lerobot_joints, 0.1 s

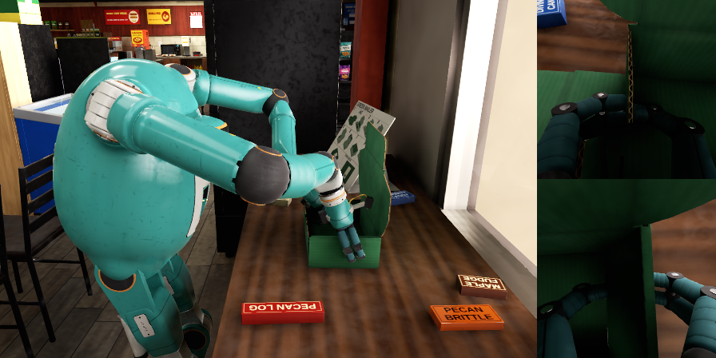R joints 72 47 -76 101 -127 72 -13, 510 -129 31, 38 0 -93, -2 -100 -1, 40, tips 0 -28 128, 12 29 130, -12 29 130. L joints 77 41 -99 108 -162 72 20, 512 101 13, 72 1 -69, 2 -100 0, 0, tips 0 9 128, 12 -7 130, -12 -6 130. Torso joints 486. Base. Camera 323 -1041 527, -2 95 -32, 100 2 -1
{"right_j1.pos": 71.7, "right_j2.pos": 46.7, "right_j3.pos": -76.4, "right_j4.pos": 101.2, "right_j5.pos": -127.3, "right_j6.pos": 72.0, "right_j7.pos": -13.0, "right_grip.pos": 32, "right_thumb_x.pos": 0.0, "right_thumb_y.pos": -27.8, "right_thumb_z.pos": 127.8, "right_index_x.pos": 11.5, "right_index_y.pos": 29.3, "right_index_z.pos": 129.8, "right_middle_x.pos": -11.5, "right_middle_y.pos": 29.5, "right_middle_z.pos": 129.9, "left_j1.pos": 77.3, "left_j2.pos": 41.1, "left_j3.pos": -98.7, "left_j4.pos": 108.1, "left_j5.pos": -161.6, "left_j6.pos": 72.4, "left_j7.pos": 20.3, "left_grip.pos": 0, "left_thumb_x.pos": 0.0, "left_thumb_y.pos": 9.1, "left_thumb_z.pos": 127.6, "left_index_x.pos": 11.5, "left_index_y.pos": -6.7, "left_index_z.pos": 129.8, "left_middle_x.pos": -11.5, "left_middle_y.pos": -5.9, "left_middle_z.pos": 130.1, "t1.pos": 485.7, "forward.pos": 0.0, "left.pos": 0.0, "turn_left.pos": 0.0}

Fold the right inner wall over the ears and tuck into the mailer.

{"right_j1.pos": 71.0, "right_j2.pos": 46.1, "right_j3.pos": -77.2, "right_j4.pos": 99.9, "right_j5.pos": -128.5, "right_j6.pos": 71.8, "right_j7.pos": -13.2, "right_grip.pos": 28, "right_thumb_x.pos": 0.0, "right_thumb_y.pos": -25.7, "right_thumb_z.pos": 128.7, "right_index_x.pos": 11.5, "right_index_y.pos": 26.9, "right_index_z.pos": 129.8, "right_middle_x.pos": -11.5, "right_middle_y.pos": 26.5, "right_middle_z.pos": 129.9, "left_j1.pos": 76.2, "left_j2.pos": 40.8, "left_j3.pos": -99.6, "left_j4.pos": 107.1, "left_j5.pos": -164.1, "left_j6.pos": 71.5, "left_j7.pos": 21.1, "left_grip.pos": 0, "left_thumb_x.pos": 0.0, "left_thumb_y.pos": -1.4, "left_thumb_z.pos": 121.8, "left_index_x.pos": 11.5, "left_index_y.pos": 2.7, "left_index_z.pos": 124.9, "left_middle_x.pos": -11.5, "left_middle_y.pos": 4.7, "left_middle_z.pos": 124.8, "t1.pos": 484.3, "forward.pos": 0.0, "left.pos": -0.1, "turn_left.pos": 0.0}
